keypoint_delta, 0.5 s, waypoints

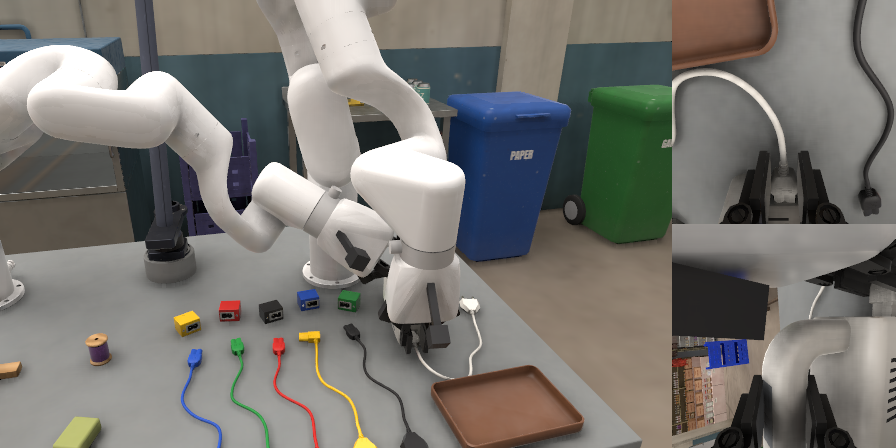R 115 411 756, 86 48 -20, -50 87 -5, 27. L 121 479 660, -2 99 12, -100 -1 -9, 19. Camera 525, 0 40 91, 100 0 0

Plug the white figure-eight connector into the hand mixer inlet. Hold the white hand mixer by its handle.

R499503490485525497511478500 L498503511517499504480499501
